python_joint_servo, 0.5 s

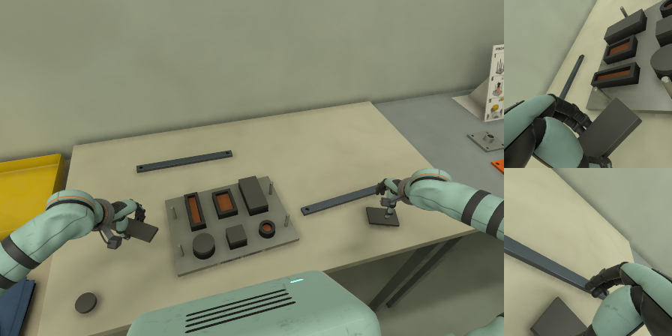R joints 45 117 -45 115 92 -50 67, 476 -482 937, 0 0 -100, 94 -33 0, 67, tips 13 -1 104, 18 79 105, 4 79 105. L joints 79 70 -51 109 100 -77 45, 555 171 956, -1 1 -100, -82 58 1, 35, tips 12 -16 105, 17 -63 105, 3 -63 105. Torso joints 171. Base. Camera 105 17 1583, 66 -21 -72, -27 -96 3
right.servo_j([0.786, 2.048, -0.790, 2.000, 1.605, -0.873, 1.161])
right.gripper.move(0.067)
right.move_thumb(0.013, -0.001, 0.104)
right.move_index(0.018, 0.079, 0.105)
right.move_middle(0.004, 0.079, 0.105)
left.servo_j([1.374, 1.216, -0.897, 1.908, 1.742, -1.344, 0.792])
left.gripper.move(0.035)
left.move_thumb(0.012, -0.016, 0.105)
left.move_index(0.017, -0.063, 0.105)
left.move_middle(0.003, -0.063, 0.105)
torso.move(0.171)
base.move(0.000, 0.000, 0.000)

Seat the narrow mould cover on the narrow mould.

right.servo_j([0.740, 2.034, -0.838, 1.971, 1.510, -0.809, 1.210])
right.move_thumb(0.013, 0.000, 0.104)
left.servo_j([1.511, 0.748, -0.874, 1.333, 2.081, -1.485, -0.030])
left.gripper.move(0.020)
left.move_thumb(0.014, -0.032, 0.101)
left.move_index(0.017, -0.052, 0.103)
left.move_middle(0.003, -0.058, 0.104)
base.move(0.000, 0.000, -0.001)
